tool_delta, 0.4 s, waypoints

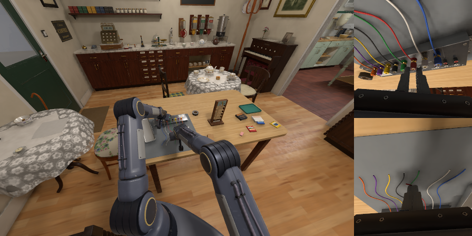R -3 668 545, -12 87 49, -97 0 -24, 0. L -84 649 735, 20 77 61, -95 0 31, 12. Camera 1457, 0 66 75, 100 0 0

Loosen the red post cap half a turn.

R500500500500500500503 L502499501471501465488
